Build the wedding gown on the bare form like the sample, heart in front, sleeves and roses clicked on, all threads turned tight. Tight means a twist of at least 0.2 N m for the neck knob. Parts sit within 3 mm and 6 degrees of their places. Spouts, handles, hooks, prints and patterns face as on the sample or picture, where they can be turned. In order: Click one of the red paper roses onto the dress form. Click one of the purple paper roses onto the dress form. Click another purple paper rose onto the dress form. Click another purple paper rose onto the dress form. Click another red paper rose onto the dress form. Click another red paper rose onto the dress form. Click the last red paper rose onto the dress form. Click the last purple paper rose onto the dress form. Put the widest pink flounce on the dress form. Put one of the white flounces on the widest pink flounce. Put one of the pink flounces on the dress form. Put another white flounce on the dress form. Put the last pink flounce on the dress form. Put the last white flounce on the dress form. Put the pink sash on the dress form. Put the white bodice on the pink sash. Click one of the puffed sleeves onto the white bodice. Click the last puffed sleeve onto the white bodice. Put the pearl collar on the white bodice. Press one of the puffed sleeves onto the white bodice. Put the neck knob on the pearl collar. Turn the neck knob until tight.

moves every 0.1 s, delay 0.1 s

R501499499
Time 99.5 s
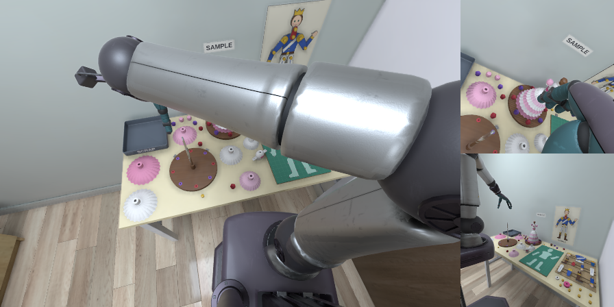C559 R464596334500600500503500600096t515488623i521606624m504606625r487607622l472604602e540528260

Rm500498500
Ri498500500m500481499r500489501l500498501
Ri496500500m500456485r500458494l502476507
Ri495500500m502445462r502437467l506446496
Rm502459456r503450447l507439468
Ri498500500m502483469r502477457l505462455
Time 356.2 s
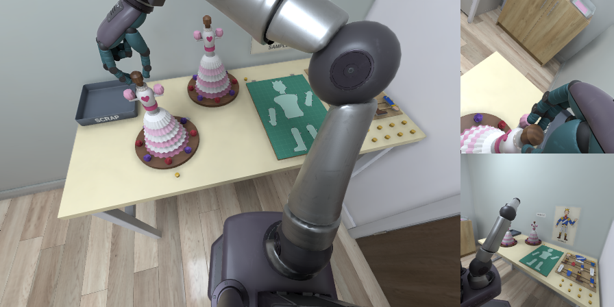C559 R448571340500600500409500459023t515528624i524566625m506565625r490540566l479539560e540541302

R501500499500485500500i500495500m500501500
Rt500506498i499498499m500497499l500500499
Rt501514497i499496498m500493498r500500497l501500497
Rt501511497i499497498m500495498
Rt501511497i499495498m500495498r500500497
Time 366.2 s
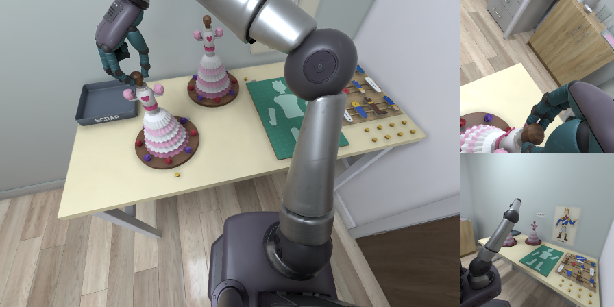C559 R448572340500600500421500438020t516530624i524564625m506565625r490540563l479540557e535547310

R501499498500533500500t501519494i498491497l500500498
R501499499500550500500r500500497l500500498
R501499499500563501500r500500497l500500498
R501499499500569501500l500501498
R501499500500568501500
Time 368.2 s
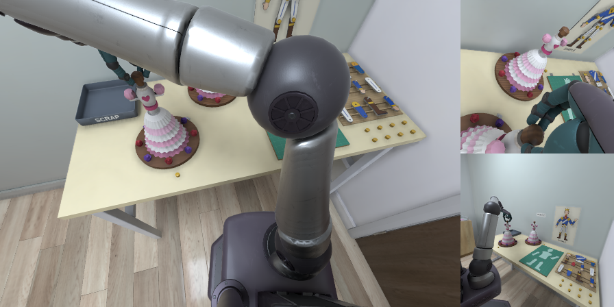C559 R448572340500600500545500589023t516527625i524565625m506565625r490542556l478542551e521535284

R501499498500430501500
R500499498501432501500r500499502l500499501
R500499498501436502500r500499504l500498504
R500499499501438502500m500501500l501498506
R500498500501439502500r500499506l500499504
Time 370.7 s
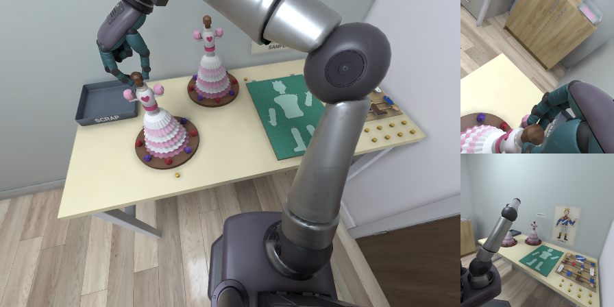C559 R448572339500600500406500467020t515530624i523564625m507564625r490540560l479540554e541540300

R501499499501568500500t502516495i499494498m499492497
R501499500501566501500t502518495i499493498m499491497l500501499
R501499500501562501500t502519494r499501499l500501499
R501499500501561501500
R501499500501560500500m500490496r499501499l500501499
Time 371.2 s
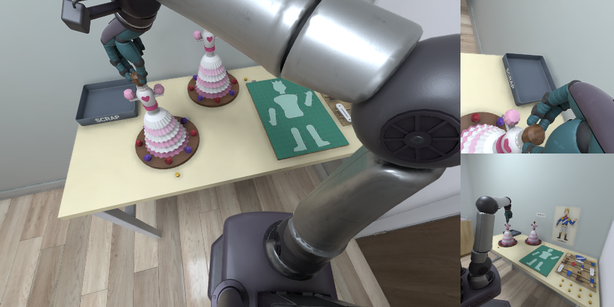C559 R448572340501600499419501559019t515530624i523564625m506564625r490541557l479541552e541530271

R501498500501562500500
R501498500501565500500
R502498500501569500500i499492498r500502499
R502498500501569500500e450518541
R502498500501562500500
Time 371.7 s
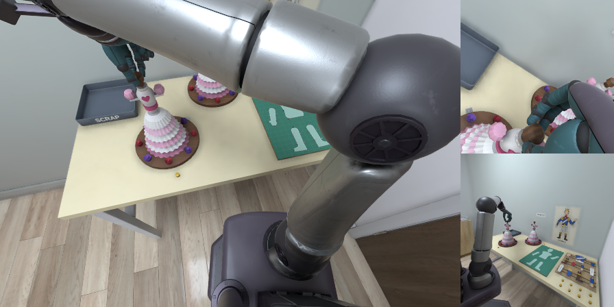C559 R448572340500600498498502600019t516530624i524564625m506564625r490542556l478542551e532531276

R502499500501549499500t501514496i499494498m500493497
R502499499501525499500t500505499i500498499m500498499r500499500
R502498499500498500500t500499500i500502500m500501500
R502498499500469500500t500497500i500504500m500503500
R502499499500448500500t500497500i500504500m500504500
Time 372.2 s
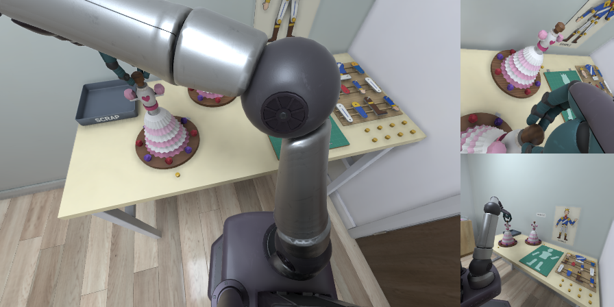C559 R448572340500600500553500585021t516529625i524564625m506565625r490542556l478542551e518536285

R502499499500435500500
R501500498500431501500
R500499498501432501500
R500499498501436502500t500499500r500498503l500498504
R500498499502438502500r500498506l500499503
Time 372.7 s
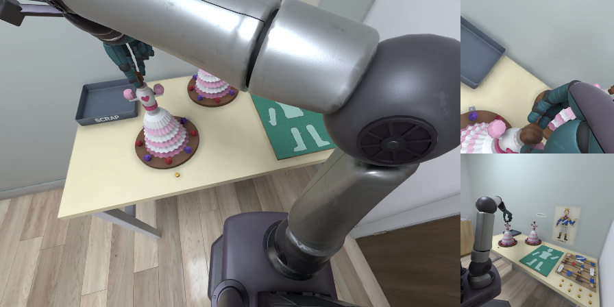C559 R448572340501600498471502596028t516526625i524568625m506569625r490542556l478542551e536530272

R501498500501439502500i500501500r500499505l501498506e515502510
R500498501501437502500t499499500r500500503l501500503
R500498501500434502500r500501504l500500503
R501498500500431502500l500500502
R501498500500429502500r500500502
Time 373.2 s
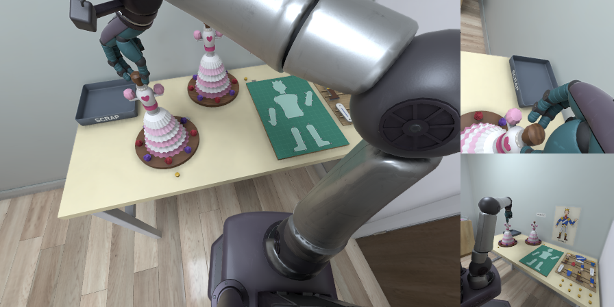C559 R448572340502600499407502536029t515525625i524569625m506569625r490541562l478540557e542531278

R501498500500432502500t500506500i500496500m500495500r500499502l501499502
R501499500499440502500
R501500500499454502500m500495500
R501500499499472501500t500500499i500496501m500495500
Rm501500500
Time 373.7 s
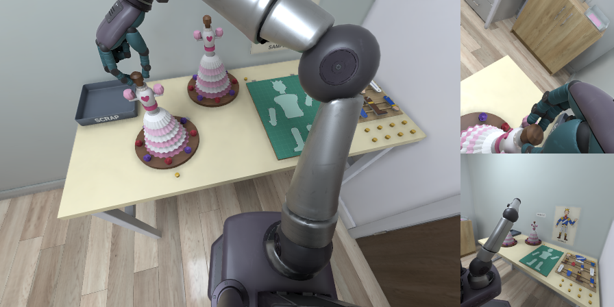C559 R448572340500600500415500448022t515528625i524566625m506565625r490540566l479539559e538544307

Rt500502500i499500500m500499500
Rt501511498i499498498m500496498r500500499l500500499
Rt501516496i499496498m500493497r500500497l500500497
Ri499495498l501500497
R501499498500507500500m500492497r500500497
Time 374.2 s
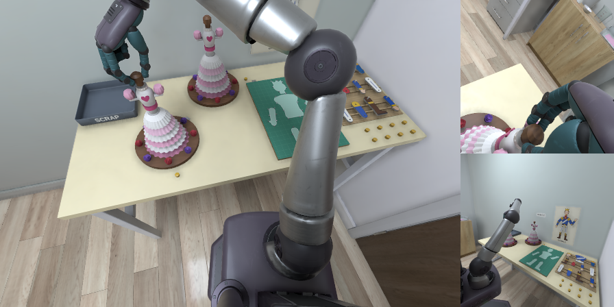C559 R448572340500600500421500438020t515529624i524564625m506564626r490540565l479539558e536547310

R501499498500515500500i499495499r500500497l501501498
R501499498500533500500l500500498
R501499498500550500500r500500497l500500498
R501499498500563500500t502515496i499495499m499491497l500500498
R501499499501569500500t502517495i499494498m499490496r500501497l500501498
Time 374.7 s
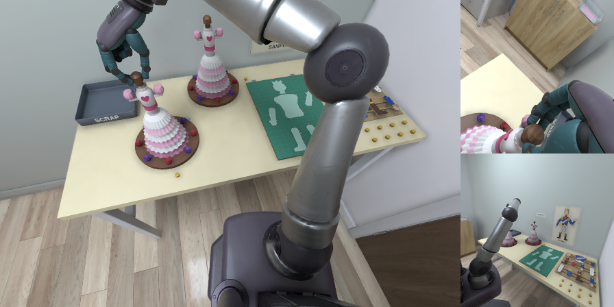C559 R448572339501600499406500466020t515529624i523564625m506564625r490540560l479539554e542540301

R501499499501569501500t503519494i499493498l500501498
R501499499501566501500
R501499499501563501500m500490496r500501499l500501499
R501499499501561501500l500501499
R501499499501560500500
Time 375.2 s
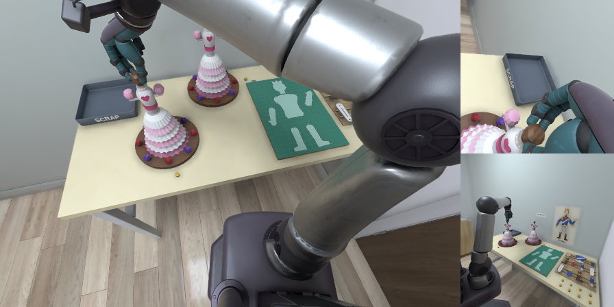C559 R448572340501600499419501559019t514530624i523564625m505564625r490541557l478541552e541530272

R501499499501562500500r499501499l500501499
R501499500501565500500
R501498500501569500500
R501498500501569499500
R501498500501562499500
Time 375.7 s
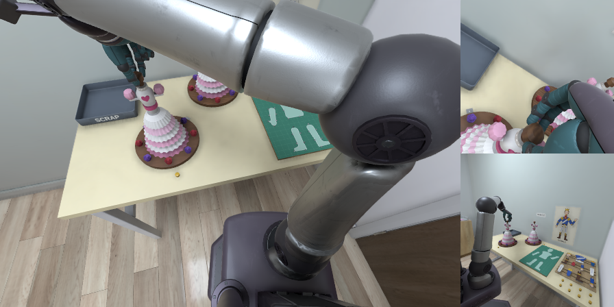C559 R448572340499600498498502600019t515530624i524564625m506564625r490542556l478542551e532531276

R501499499501550499500t501513496i499494498m500492497r500501500
R502499499501525499500t500505499i500498499m500497499
R502499499500498499500t500499500i500501500m500501500r500499500e500501504
R502498499500469499500t500497500i500504500m500504500r500499500
R502498499500451500500t500497500i500505500m500505500
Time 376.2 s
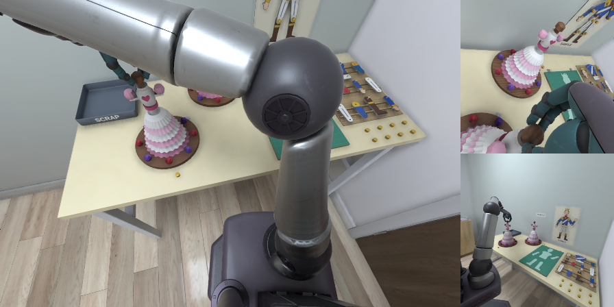C559 R448572340499600500553500585021t515529624i524564625m506564626r490543556l478542551e519536284

R501498499501451500500i500503500
R501499498501460500500
R500500499501470500500t500499500r500500501l500499501
R500500499500474500500r500498503
R501499499500476501500r500499506l501498505
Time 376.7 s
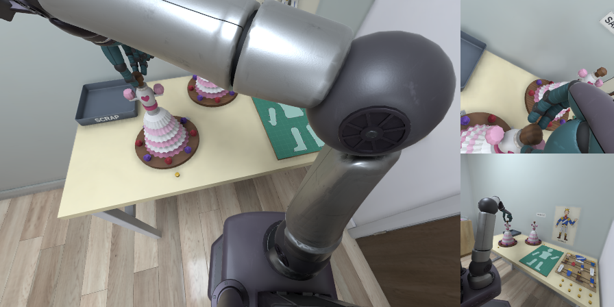C559 R448572340500600500496500600028t515526624i524569625m506569626r490542556l478542551e533531276

R501499499500475501500i500501500m501500500l501499503
R501499499500465501500r500500503l501499506
R501499499500454500500r500500502
R501499500501445500500r500500502l500499504
R501499500501441501500r500500502e513501512
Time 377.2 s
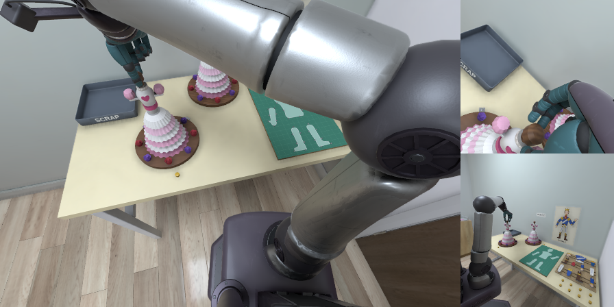C559 R448572340500600499452501588029t515525624i524569625m507569626r490540563l479540557e539529270

R501499500500438501500r500500502
R501498500500435502500r500500502
R501498500500431502500
R501498500500429502500
R502499500499432501500t500505500i500496500m500494500
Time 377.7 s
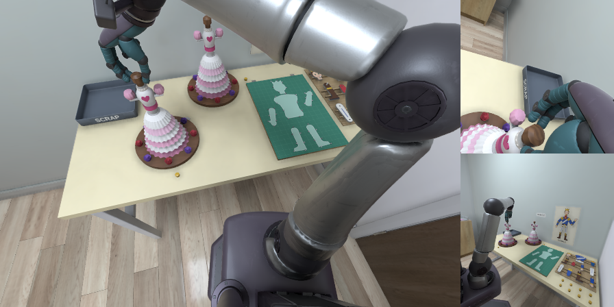C559 R448572340501600500401501516029t515525624i524569625m507569626r490540566l478539559e544533284

R502500500499441500500
R502501500499455500500t500505500i500496500m500494500
R501501499499473500500t499499500i500496501m500499500
Ri500496500
Ri500497500
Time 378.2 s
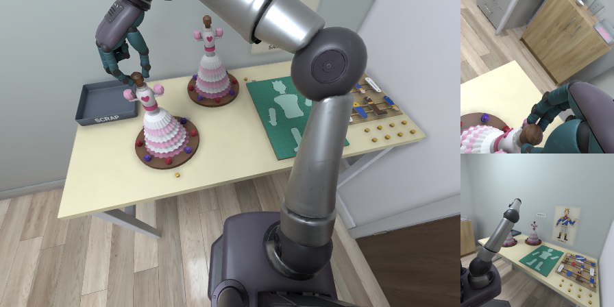C559 R448572340499600500419499441022t516528625i524565625m507564626r490540566l478539559e537546309

Rt501509498i499498499m500495498r500500499
Rt501515496i499495498m499492497r500500497l501500497
Rt501515496i499494498
R501499499500506500500r500500497
R501499499500515500500r500500497l501501497
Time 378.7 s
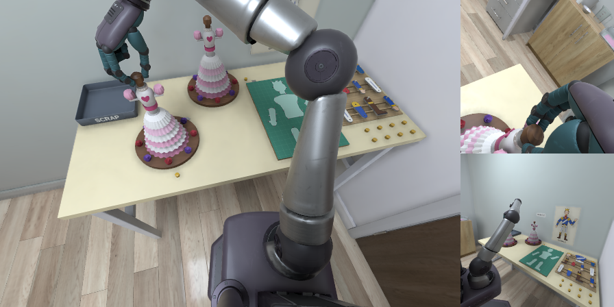C559 R448572340499600499421499439020t515529624i524563625m506563625r490540563l479539557e536547310

R501499498501533500500m500493497
R501499498500551500500r500500497l501501498e527467446
R501499498500563500500r500501497l500500498
R501499499500569500500t502515496i499494498m500492497l500500498
R501499499500568500500t503517495i498493497m500491496r500501497l500500498
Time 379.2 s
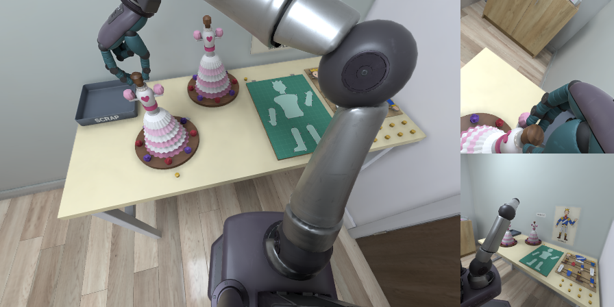C559 R448572339500600499401500485019t514529624i524563625m506563625r490540559l479540554e544537295

R502499499501566500500t503519494i498492497m500490496l500501498
R502499499501563501500r500501498
R502499499501561501500i499492498
R502499499501560500500t503518495r499502499l500501500
R501499499501562500500
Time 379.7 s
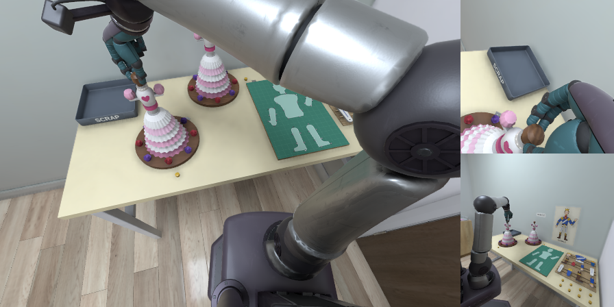C559 R448573340500600499431501572019t514530624i524563625m506563625r490542556l478541551e540529270

R501499499501565500500
R501498499501569500500
R501498500501569499500
R501499499501562499500
R501499499501549499500t501514496i499493498m500492497
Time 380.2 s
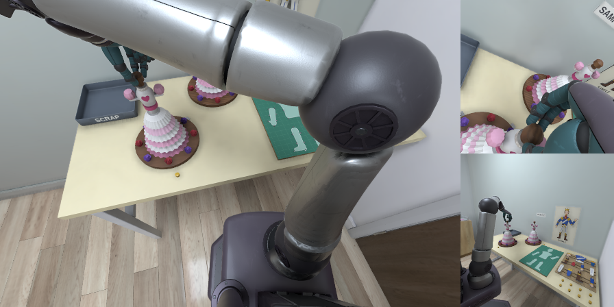C559 R448572340499600499518501598019t515529624i524563625m506563625r490543556l478542551e528532279

R501499499500525499500t501505499i500498499m500498499
R501499499500498499500t500499500i500502500m500501500
R501499499500469499500t501497500i500504500m500503500e528490489
R502499499500448500500t501496500i500505500m500505500
R502499498500436500500
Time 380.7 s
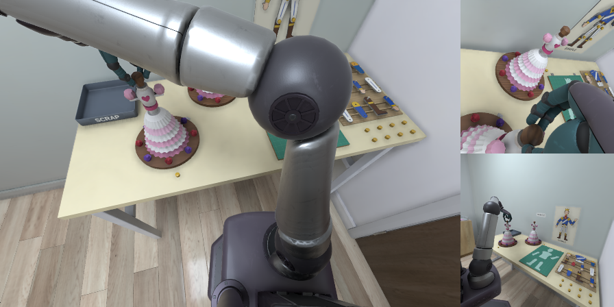C559 R448572340500600500545501590023t515527625i524565625m506565626r490543556l478542551e521535283

R501499498501431500500
R500499498501433501500r500498502l500499502
R500498499501436501500i499500500r500499504l501498503
R500498499501439502500r501497504l501498506
R500498500501439502500r500499505l500500504
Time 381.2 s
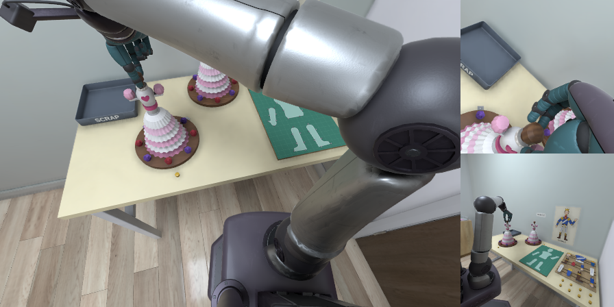C559 R448573340501600499454502589030t515524625i524569625m506569626r490542558l478541553e538529271

R500498500501437502500r500500504l500500503e514506531
R500498501500434502500r500500504l500500502
R501498500500431502500r500500502
R501498500499429502500r500500502
R502498500499432502500t500506500i500496501m500494500r500500502l501499502
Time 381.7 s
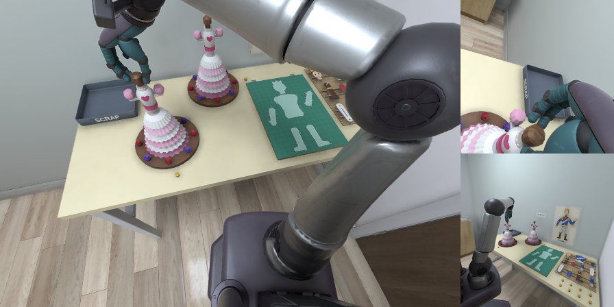C559 R448572340501600500401501516030t515524625i524569625m506569626r490540564l478540558e544533284

R501499500499440501500
R501500500499454501500i500495500m500494500
R501500499500472501500t500500499i500493500m500499500
Ri500493499
Rt500507499i500497499m500496499l500500499
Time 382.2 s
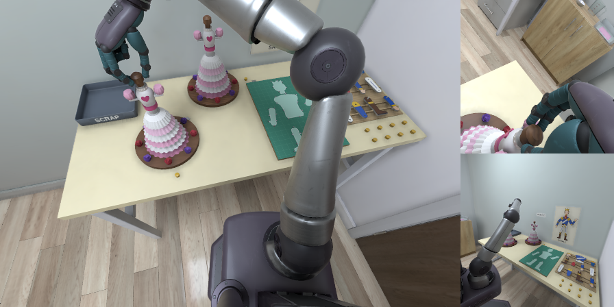C559 R448572340500600500419500441022t516527625i524564626m506564626r490540566l479539560e537546310

Rt501514497i499495498m500493497r500500497l500500498
Rt501519495i498493497m499491496l501500497
Rt501517495i498492497r500500497
R501499499500507500500r500500497l501501497
R501499499500516500500r500500497
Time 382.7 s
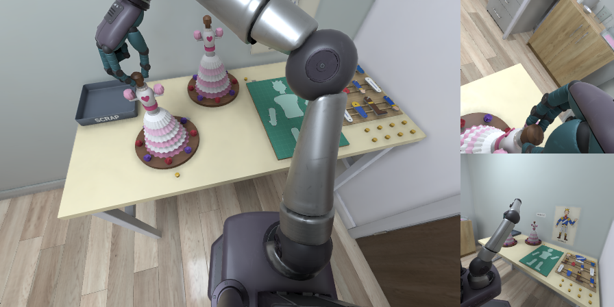C559 R448572340499600500421500438019t515529624i524563626m506563625r490540563l479539557e536547311

R501499499500533500500r500500497l500500498
R501499499500550500500r500500497l500500498
R501499499500563500500
R501500499500569500500t502517495i499491497r500501497l500501498
R501500499500569501500t503519494m500490496l500501498
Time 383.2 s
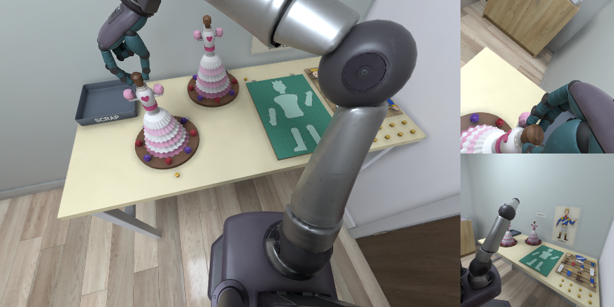C559 R448572340501600500401501485019t515529624i524563625m505563625r490540559l479540554e544537295

R501499499500567501500
R502499499501564501500i498491497r499501499l500501499
R502499499501562500500l500501499
R501499499501561500500
R501499499501563500500t502518495i498490497r500501499
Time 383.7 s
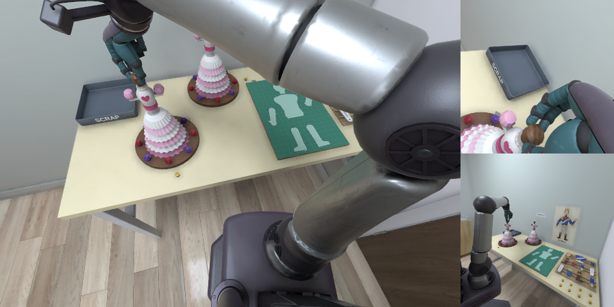C559 R448572340500600499432501573018t515530624i524563625m506563625r490542557l478541551e540529270

R501499499501566500500
R501499499501569499500
R501499500501568499500
R501499499501561499500
R501499499501547499500t501513496i499493498m500493498e456519527
